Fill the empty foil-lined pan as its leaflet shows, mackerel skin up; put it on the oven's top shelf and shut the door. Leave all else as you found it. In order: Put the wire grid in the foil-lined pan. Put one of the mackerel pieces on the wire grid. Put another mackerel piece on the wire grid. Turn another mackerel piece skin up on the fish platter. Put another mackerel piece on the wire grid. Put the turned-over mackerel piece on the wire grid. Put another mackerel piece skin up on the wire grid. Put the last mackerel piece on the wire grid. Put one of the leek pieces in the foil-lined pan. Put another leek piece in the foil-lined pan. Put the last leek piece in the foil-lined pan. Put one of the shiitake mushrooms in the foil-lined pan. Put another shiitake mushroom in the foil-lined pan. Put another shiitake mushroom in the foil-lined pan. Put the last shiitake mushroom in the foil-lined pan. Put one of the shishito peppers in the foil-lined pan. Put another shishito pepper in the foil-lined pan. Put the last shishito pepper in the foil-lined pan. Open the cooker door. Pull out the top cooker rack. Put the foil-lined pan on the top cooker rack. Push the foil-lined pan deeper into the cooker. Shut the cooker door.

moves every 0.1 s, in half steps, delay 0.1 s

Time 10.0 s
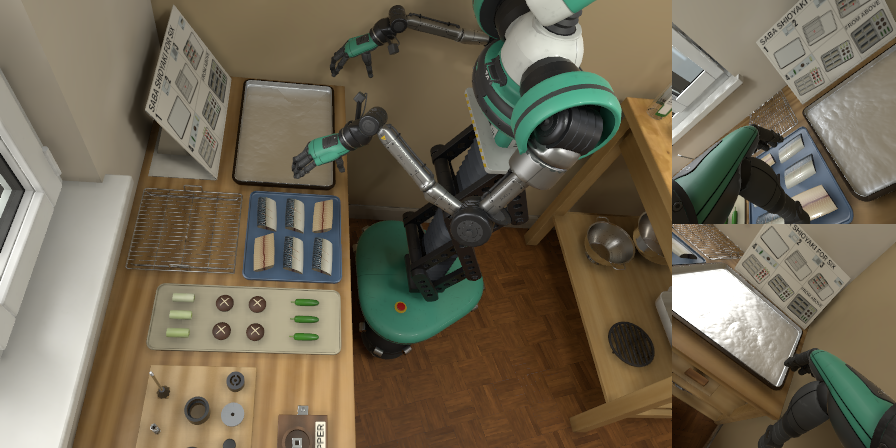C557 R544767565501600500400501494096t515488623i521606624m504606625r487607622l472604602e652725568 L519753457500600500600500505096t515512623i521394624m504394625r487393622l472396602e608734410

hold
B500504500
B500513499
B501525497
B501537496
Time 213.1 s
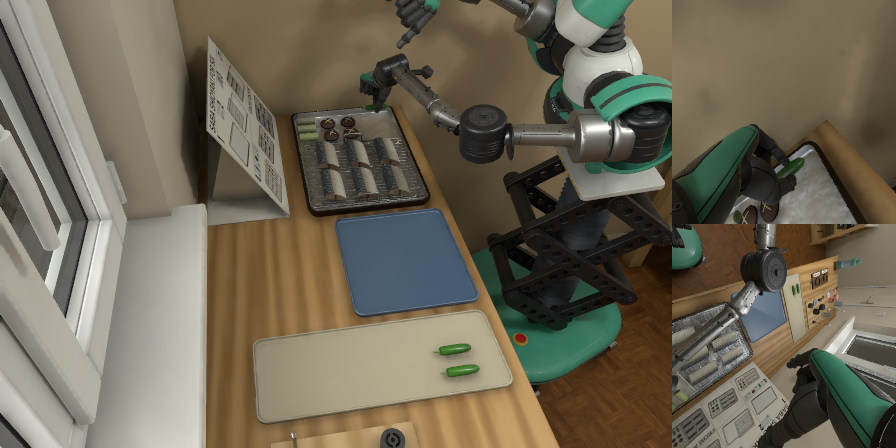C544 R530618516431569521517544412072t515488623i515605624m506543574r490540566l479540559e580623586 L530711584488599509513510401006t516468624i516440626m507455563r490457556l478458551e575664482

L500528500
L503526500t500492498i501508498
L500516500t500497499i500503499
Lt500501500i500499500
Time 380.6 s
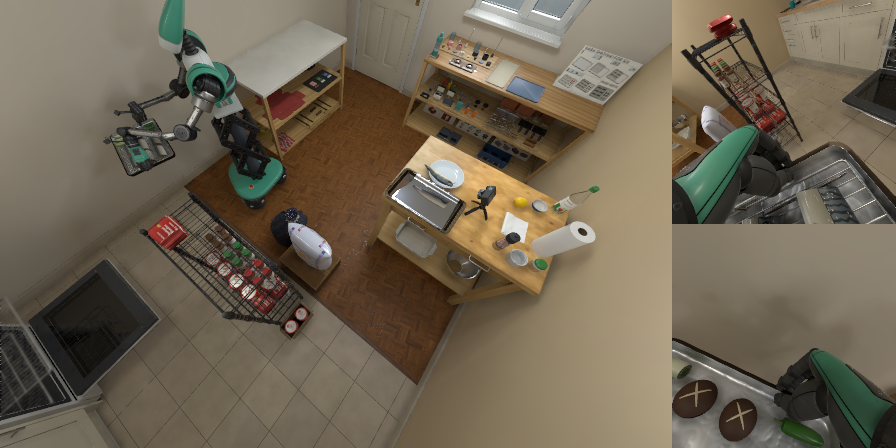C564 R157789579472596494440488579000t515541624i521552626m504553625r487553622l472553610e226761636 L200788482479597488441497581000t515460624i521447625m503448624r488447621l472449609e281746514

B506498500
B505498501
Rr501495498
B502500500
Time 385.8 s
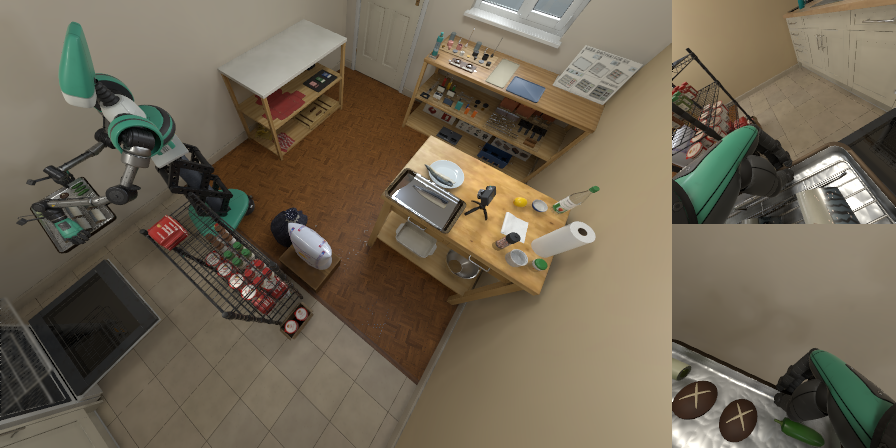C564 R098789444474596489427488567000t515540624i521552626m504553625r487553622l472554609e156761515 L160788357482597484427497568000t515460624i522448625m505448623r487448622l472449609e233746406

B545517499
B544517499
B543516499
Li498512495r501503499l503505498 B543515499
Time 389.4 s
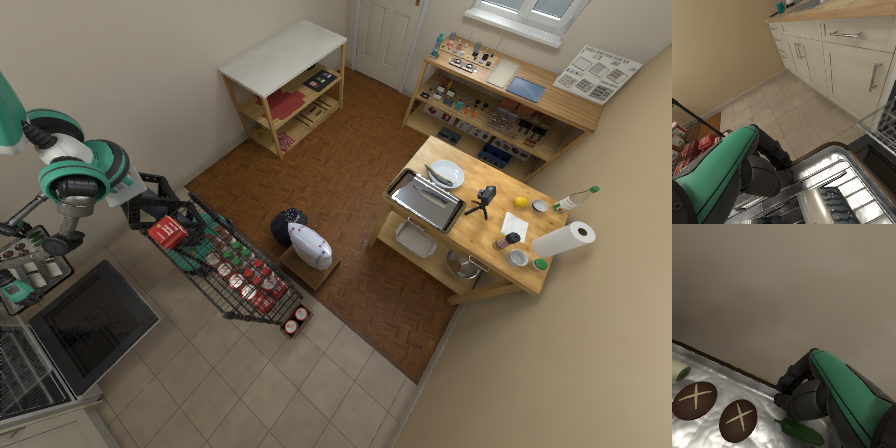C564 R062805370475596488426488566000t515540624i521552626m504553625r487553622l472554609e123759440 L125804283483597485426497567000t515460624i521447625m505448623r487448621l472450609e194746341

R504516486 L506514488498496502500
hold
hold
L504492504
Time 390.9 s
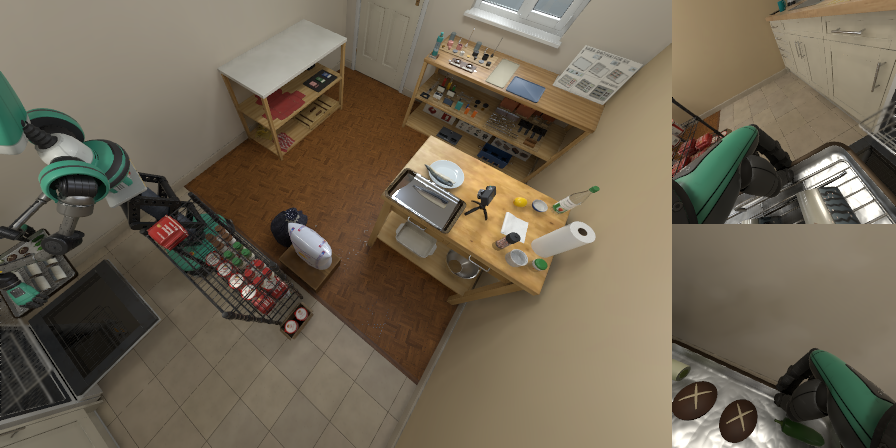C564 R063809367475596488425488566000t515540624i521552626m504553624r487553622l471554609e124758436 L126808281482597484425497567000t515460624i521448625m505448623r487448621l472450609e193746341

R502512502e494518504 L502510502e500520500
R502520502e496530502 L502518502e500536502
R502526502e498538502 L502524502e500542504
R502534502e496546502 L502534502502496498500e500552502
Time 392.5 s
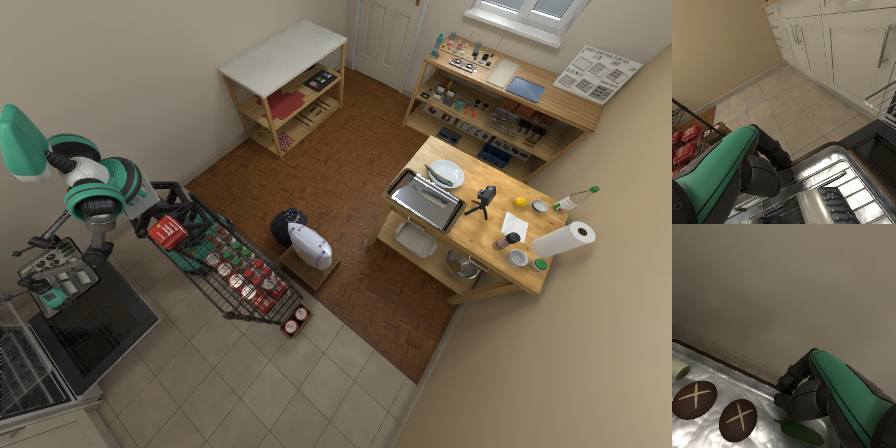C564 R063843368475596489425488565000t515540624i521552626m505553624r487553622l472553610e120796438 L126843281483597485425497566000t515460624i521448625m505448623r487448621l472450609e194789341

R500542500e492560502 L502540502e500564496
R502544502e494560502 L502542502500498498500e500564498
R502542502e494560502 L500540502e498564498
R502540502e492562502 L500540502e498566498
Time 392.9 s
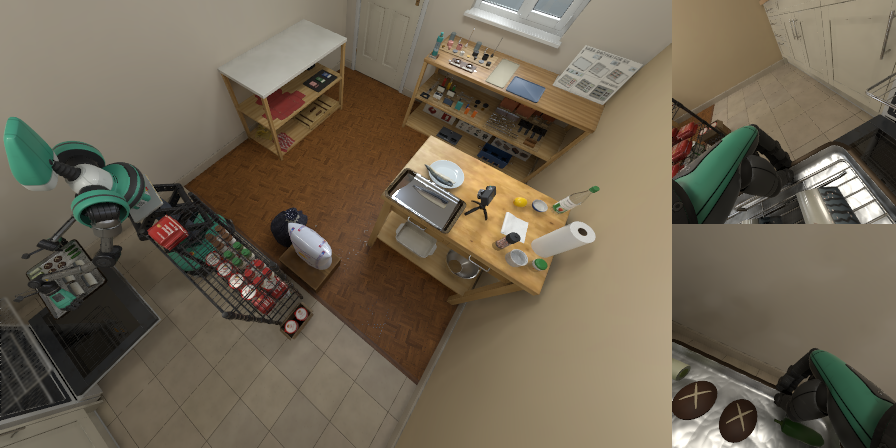C564 R063853368475596489425488565000t515540624i521552626m505553624r487553622l471553610e119809439 L127853281483597485425498566000t515460624i521448625m505448623r487448621l472450609e194803341

R500540502e492562502 L500542502e500568500
R502540502e492562502 L502540502e500568500
R502540500e492562500 L502538502e498566498
R502540500e492562500 L502538502e498566498
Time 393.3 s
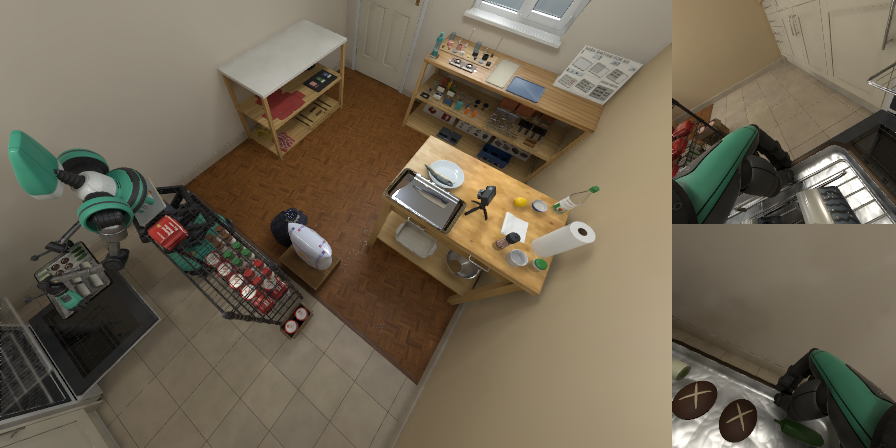C564 R063862368475596489425488565000t515540624i521552626m505553624r487553622l471553610e117822439 L127861282484597485425498567000t515460624i521448625m505448623r487448621l472450609e194817340

R502540502e492562500 L500540502e498568500
R500538502e492562500 L500538502e496568500
R502540502i498481491m500494497l503494498e492564500 L500538502e496568500
R502540500e492564498 L502540502e496570502
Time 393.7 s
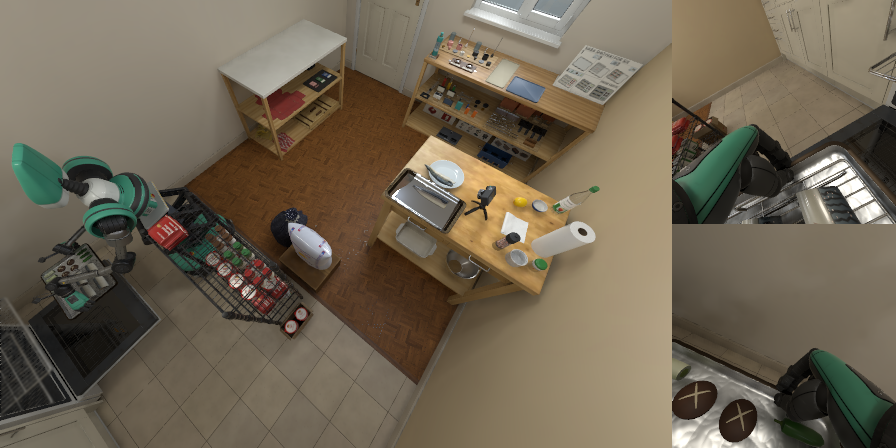C564 R063872368475596489425488565000t515540624i521552626m505553624r487553622l471553610e115835439 L127871281483597485425498567000t515460624i521448625m505448623r487448621l472450609e194831340

R502538500e490564498 L500538500e494570502
R500536500t502533482i497482492e490564498 L500536502m500510494r502505498l502504498e494570502
R500536500e492564498 L500536502e492570504
R502536502e492564498 L500534502e492570504
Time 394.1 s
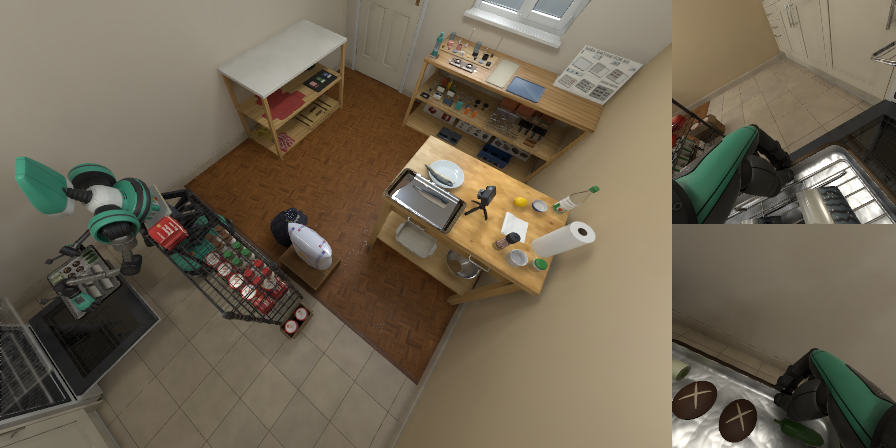C564 R063881368475596489425488565000t515540624i522552626m505553625r487553622l472553610e113848439 L127880281483597485425498566000t515460624i521447625m504448623r487448621l472450609e193845340

R502532502e490564498 L500530502i499513494m501509495e490570504
R502526500e486564496 L500524500e488570504
R500516500498502502500e488556494 L500516500500498502500e488562506
R500508500e492538496 L500506500e488542510
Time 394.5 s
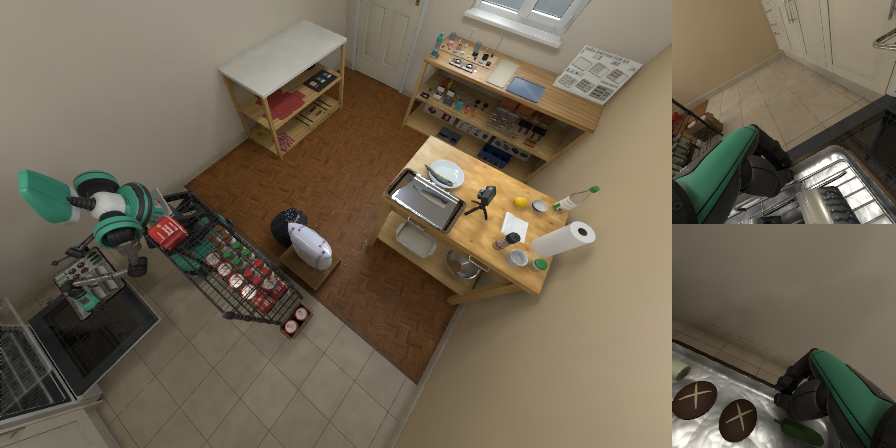C564 R063889368475596489425488565000t515540624i522552626m505553625r487553622l472553610e111861439 L127888281483597485425498566000t515460624i521447625m503448623r488448621l471450609e191859341

Re496516498 L498496502498498502500e488520514
R502494500t503533482i497482491l504493497 L500492502e492504512
Le496500508
hold
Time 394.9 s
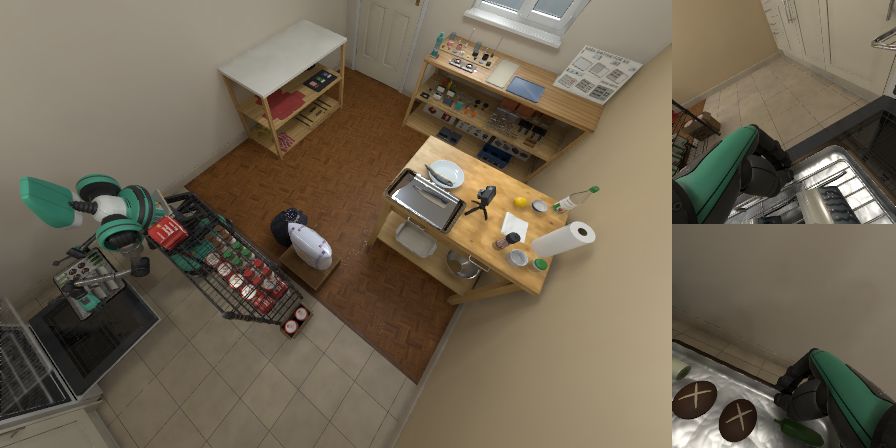C564 R063890367474596488425488565000t515540624i522552626m505553625r487553622l472553610e109866438 L126889281482597484425497567000t515460624i521447625m503448623r488448621l472450609e189865343

hold
R502498502r501495498l503494497
R500490498 L498488498
R494474488e504496480 L492472490
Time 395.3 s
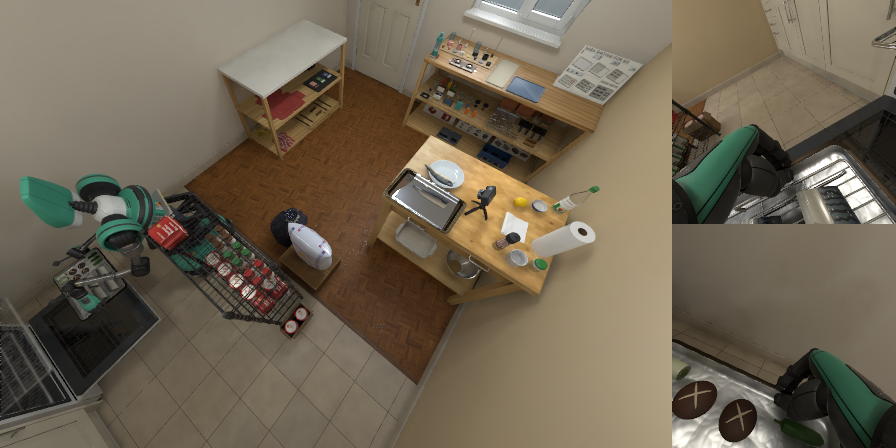C564 R063890367474596488425488565000t516540624i522552626m505553625r487553622l472553610e109866438 L126889281482597484425497567000t515459624i521447625m503448623r488448621l472450609e189865343

R486454476e511494460 L486454478
R480438468e515490444 L480438468
R477430460l503495498e511484434 L477430460
R473428456e503474430 L473426454
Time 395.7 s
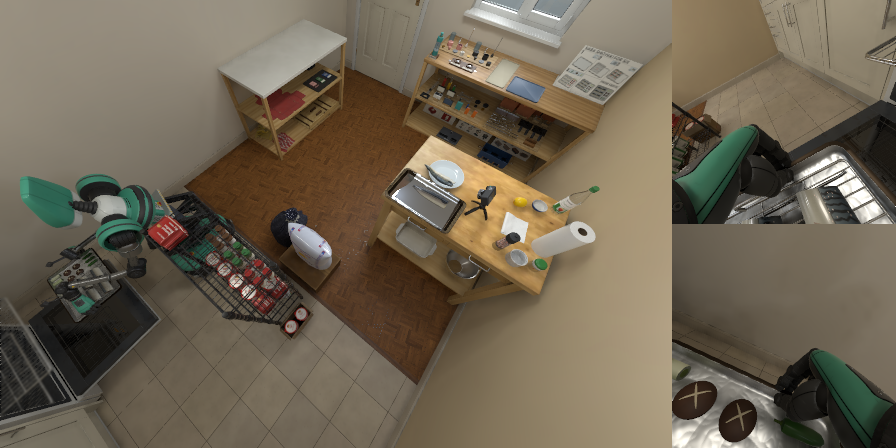C564 R060883363475596488425488565000t516540624i522552626m505553625r487553622l472553609e111865432 L124882277482597484425497567000t515460624i521447625m503448623r488448621l472450609e185862339

R469434450 L469434450
R465442444e471456438 L465442444
R461454437e455448443 L459454439
R457468433e449440449 L457466435
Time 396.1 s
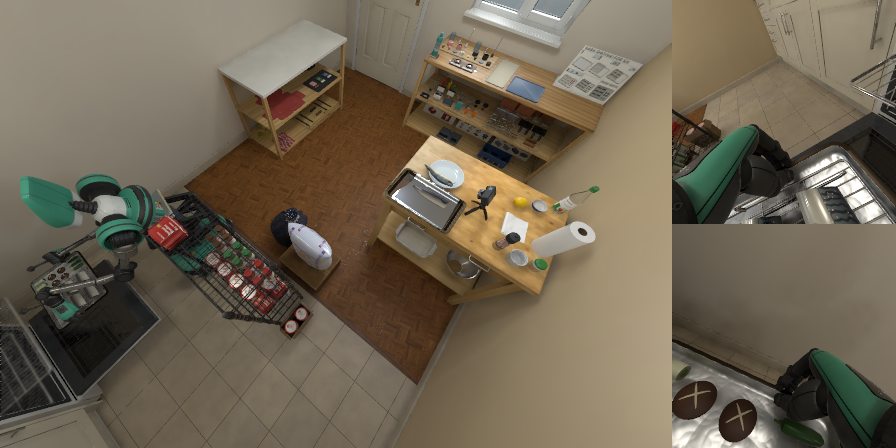C564 R054870353475596488425488565000t516540624i522552626m505553625r487553622l473553609e108858418 L117870266482597484426497567000t515460624i521447625m503448623r488448621l472450609e175854331

R459478437e453438455 L459476439
R465484448l502495498e462442463 L465484450
R476488466e476458476 L476488466
R488490484e490478490 L488490486
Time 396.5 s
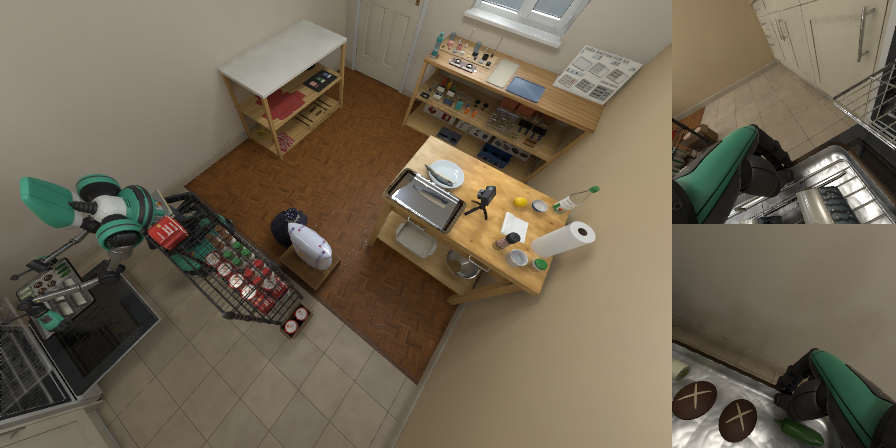C564 R045867340474596489425488565000t516540624i522552626m505553625r487553622l473553610e099846408 L108866254483597485425497567000t515460624i521447625m503448623r488448621l472450609e166842325

Re498494498
hold
hold
hold
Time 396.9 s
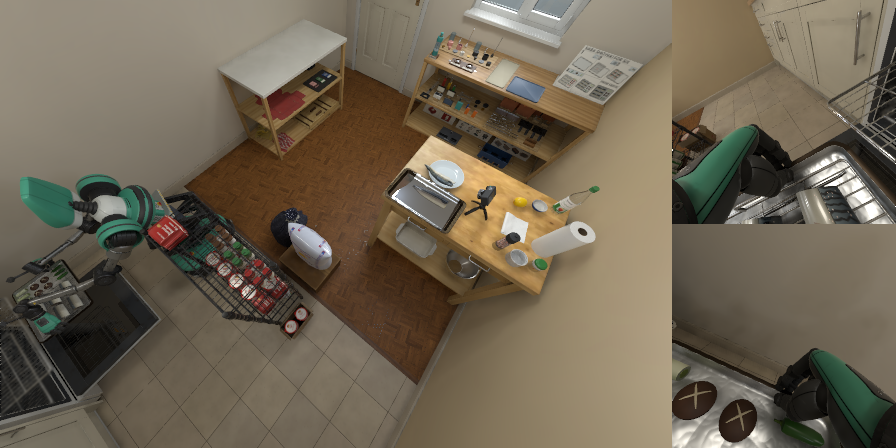C564 R043866338474596488425488565000t516540624i522552626m505553625r487553622l472553609e098843407 L106865251483597484426497567000t515460624i521447625m503448623r488448621l472450609e164840324

L502492502 B503501500
B507502500
B511503500
B514503501
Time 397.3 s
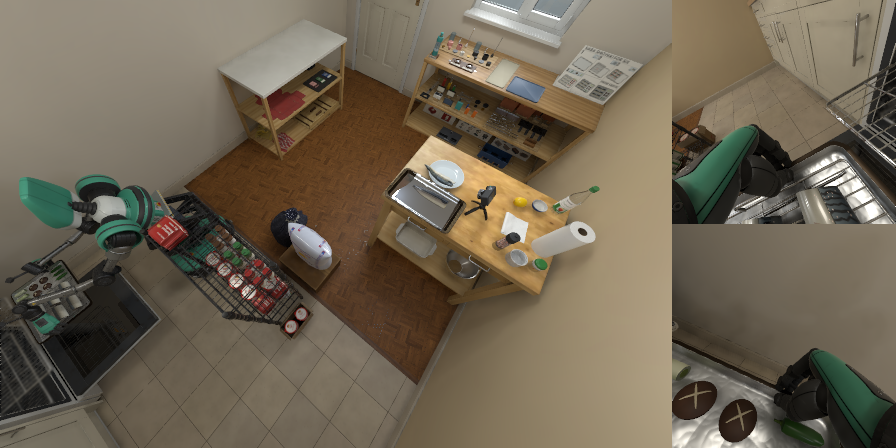C564 R042866336474596488425488565000t516540624i522552626m505553625r487553622l472553609e097843406 L106865250482597484426497567000t515460624i521447625m503448623r488448621l472450609e164840323

B518504501
B522505501
B525506500
B527507500
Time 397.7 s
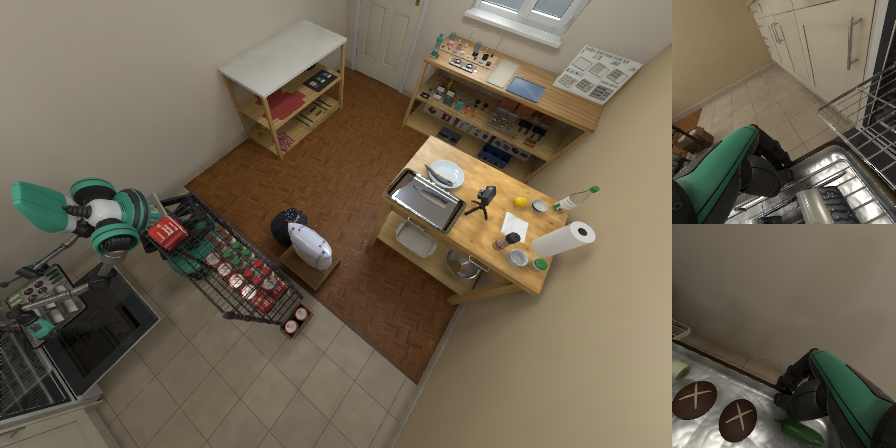C564 R038866329474596488425488565000t516540624i522552626m505553625r487553622l472553609e093843400 L101865243482597484425497567000t515460624i521447625m503448623r488448621l472450609e160840317

B529507501
B531508501
B533508501
B534509500
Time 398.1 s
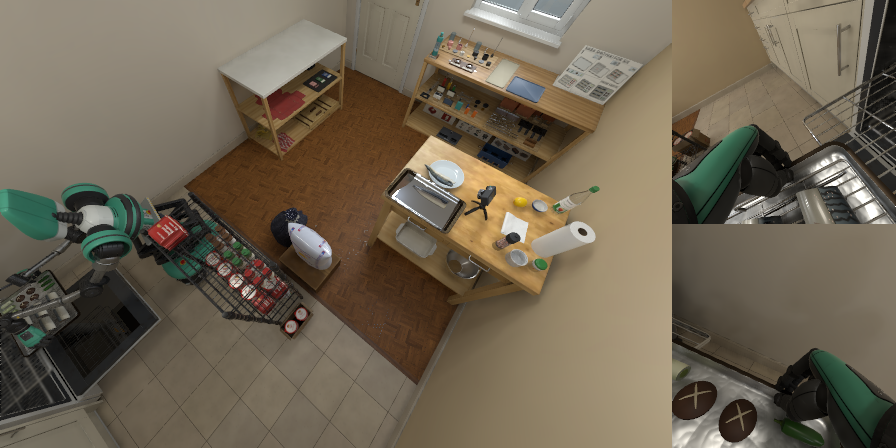C564 R031866319474596488425488565000t516540624i522552626m505553625r487553622l472553609e086843390 L094865233482597484425498566000t515460624i521447625m503448623r488448621l472450609e153840307

Lt506465480r500504498 B535508501
B535508501
Rt504533482r501494498l501495498 B534508501
B533509501
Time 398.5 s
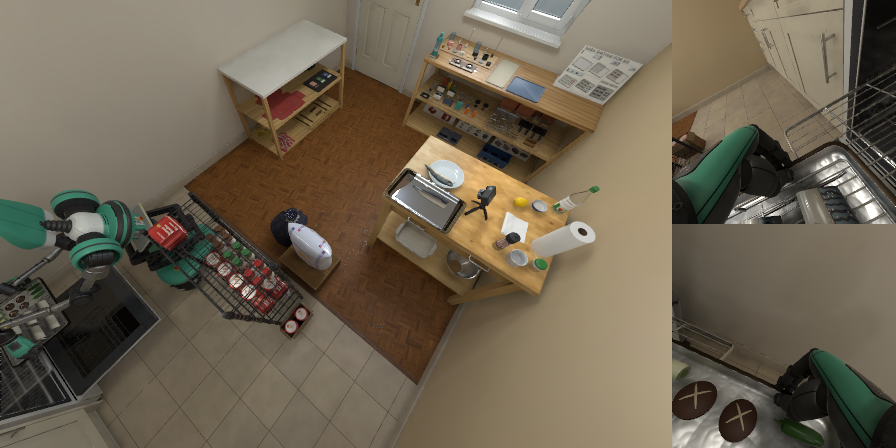C564 R022866307475596488425488565000t516540624i522552626m505553625r487553622l472553609e077843378 L086866221483597484425498566000t515460624i521447625m503448623r487448621l472450609e145840295

B532508501
B531507501
B528507501
B526507500
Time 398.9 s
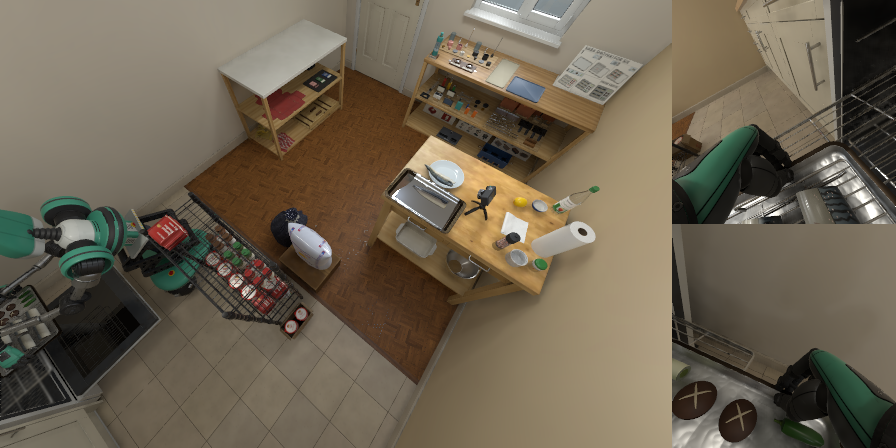C564 R016866297475596488424488564000t516540624i522552626m505553625r487553622l472553609e070843366 L080866211483597484425497566000t515460624i521447625m503448623r487448621l472450609e137840284

B523506500
B520505501
B516504501
B512503500
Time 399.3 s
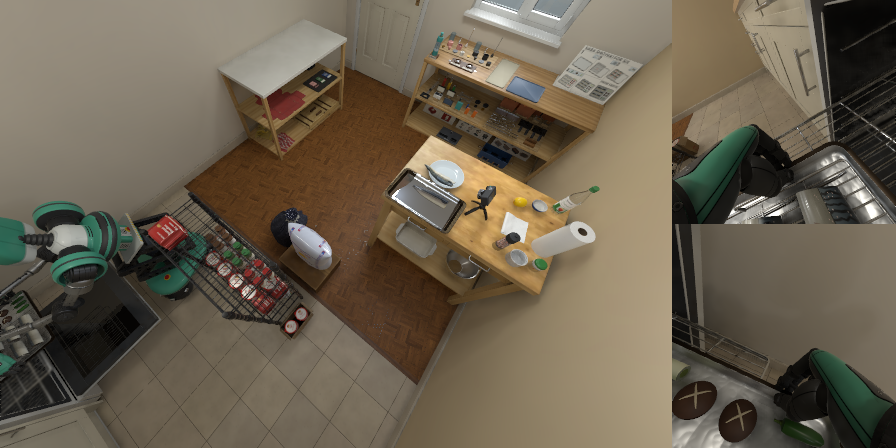C564 R010866288475596488424488564000t516540624i522552626m505553625r487553622l472553609e064843358 L074866202483597484425498566000t515460624i521447625m503448623r487448621l472450609e132840276

B509502500
hold
hold
hold
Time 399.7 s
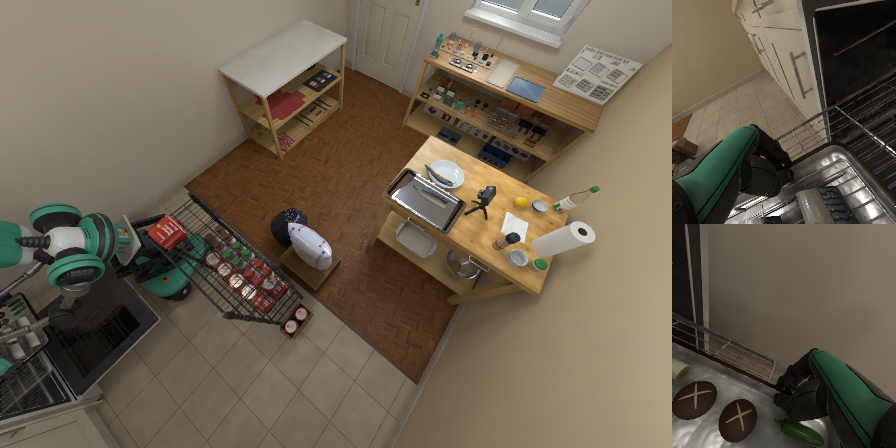C564 R008866285475596488424488564000t516540624i522552626m505553625r487553622l472553609e062843355 L072866199483597484425497566000t515460624i521447625m503448623r487448621l472450609e129840273

Rm500495497r501493497l503495498
hold
hold
R494498494e492488496 L494496494
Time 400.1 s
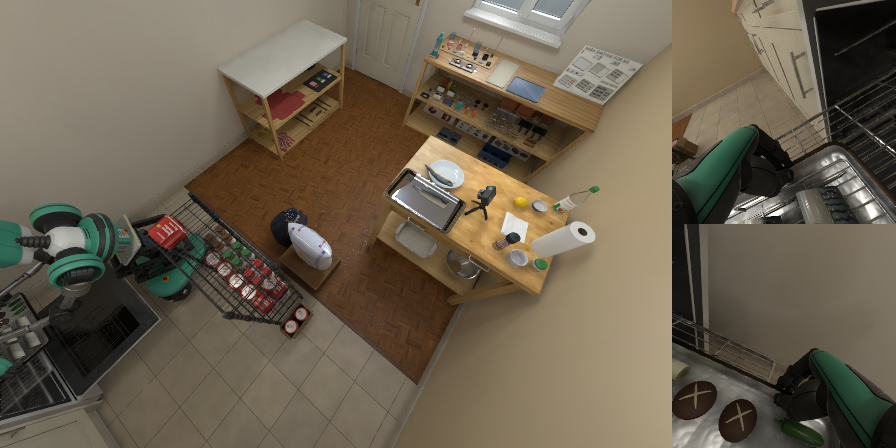C564 R008866285475596488424488564000t516540624i522552626m504553624r486552622l472553609e062843355 L072866200483597484425497566000t515460624i521447625m503448623r487448621l472450609e129840273

R486502484e486476490 L486500486
R478506478e484466486 L480506482
R478508478e486466484 L480506480
R482506482e492468484 L482506482
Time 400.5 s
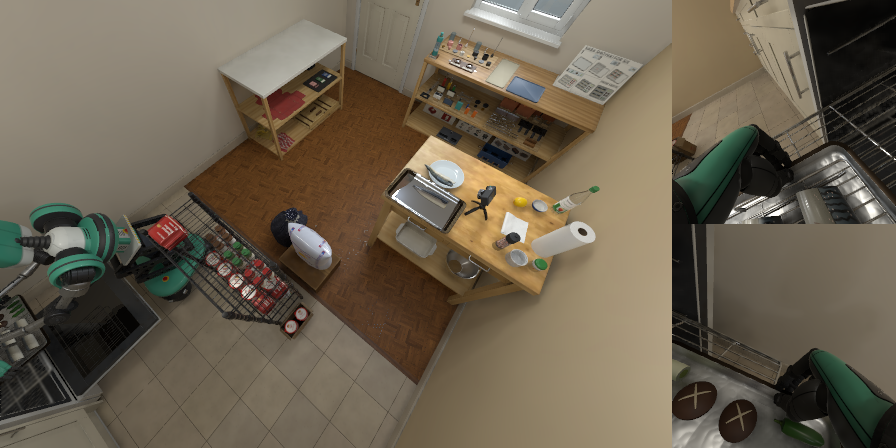C564 R005869282475596488424488564000t516540624i522552626m504553624r486552622l472553609e060840353 L069868196483597484425498566000t515459624i521447625m503448623r487448621l472450609e127836272

R488508486e498474486 L486506486
R492508492e498482492 L492508494
R496508496m500495498l501496498e498488498 L496508498
R500510500e498494500 L500508502
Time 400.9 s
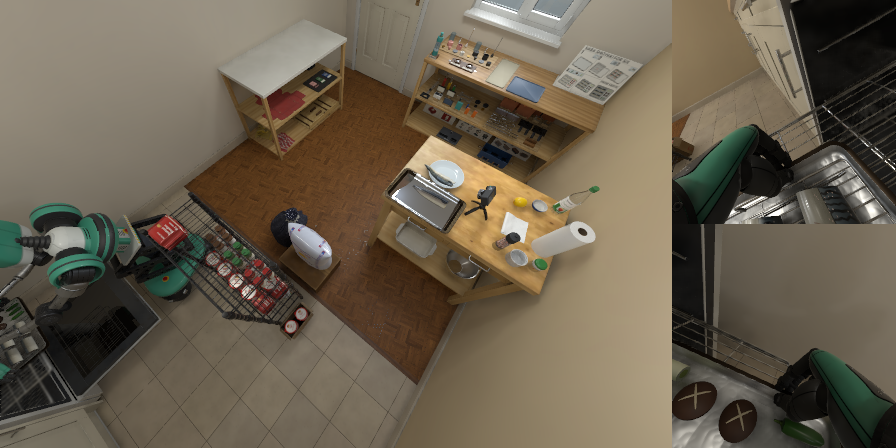C564 R002872279475596488424488564000t516540624i522552626m504553624r486552622l472553609e058835350 L066871193483597484425498566000t515459624i521447625m503448623r487448621l472450609e123830271

R502508500e498494502 L500506502
R504508502e498496502 L502508504
R502506502e498498502 L502506502
R502502502r502492496e500496500 L502502504
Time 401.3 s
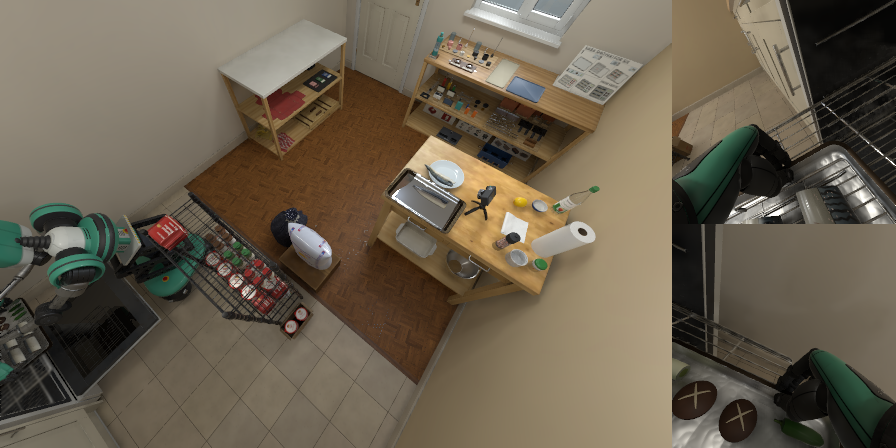C564 R002875279474596488424488564000t516540624i522552626m504553625r486553622l472554609e058834350 L066874193483597484425498566000t515459624i521447625m503448623r487448621l471450609e123830271

hold
R502500500 L502502502
hold
hold
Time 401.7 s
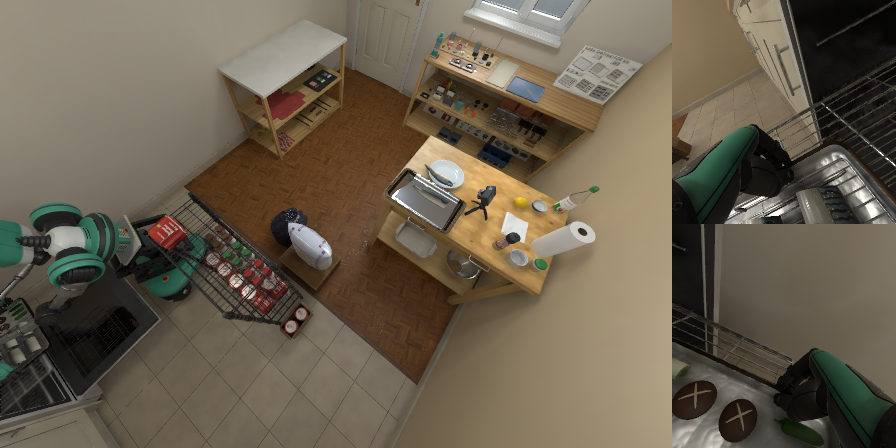C564 R002875279474596488425488564000t516540624i522552626m504553625r487552622l472554609e057833350 L066874193482597483425498566000t515459624i521447625m503448623r487448621l472450609e123830271

R500496500500502500500 L500494500
hold
hold
hold
hold
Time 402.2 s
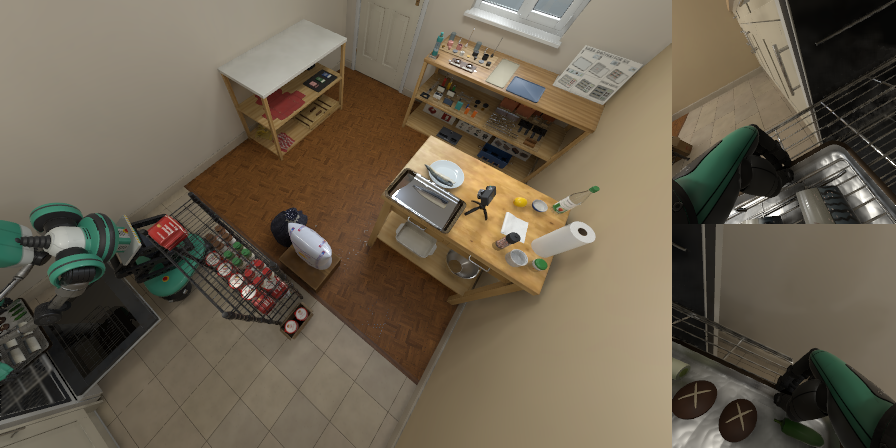C564 R001875279474596488424488564000t516540624i522552626m504553625r487552622l472554609e057834350 L066874193483597484425498566000t515459624i521447625m503448623r487448621l471450609e123829271

R502494502
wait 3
R500498500500500500500t502526488i498486494m500496498r501494497l501497499 L500498500500500500500t503473487i500510496m501507497r500503499l501503499
Rt501509497i499495498m500499499r500498499l501499500 Lt501490497i500504499m500502499r500501500l501501500
Rt500499500i499501500m500501500r500501500l500501500 L502498502t500501500i500499500m500499500r500499500l500499500
Rt500499500i499501500m500502500r500502500l500502500 Lt500501500i499499500m500499500r500499500l500498500
